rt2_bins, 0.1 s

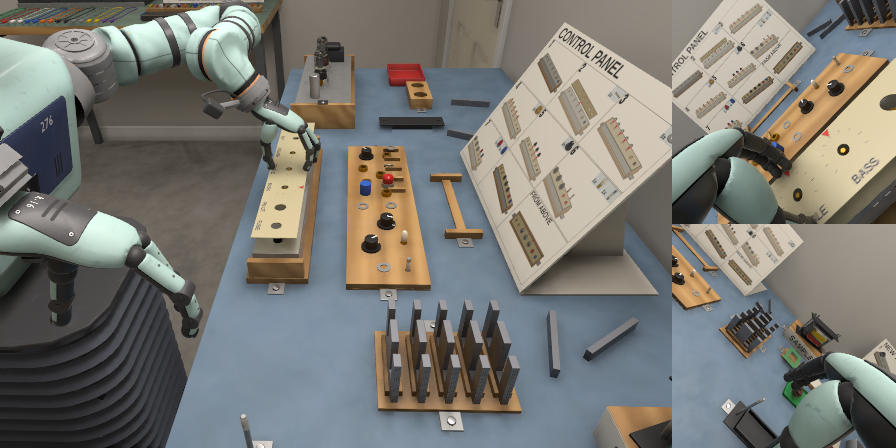R 397 -331 196, -1 0 -100, 100 0 -1, 81, tips 13 -10 103, 18 89 104, 3 90 105. L 470 126 75, 0 0 -100, -100 -1 0, 48, tips 12 -9 105, 18 -68 105, 4 -71 105. Base. Camera 563 -573 457, -2 81 -59, 100 1 -1

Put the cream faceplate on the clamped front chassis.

0 128 128 128 128 128 128 0 128 128 128 128 128 128 128 128 128 128 128 125 128 128 128 149 128 128 128 128 128 128 128 128 128 128 128 128
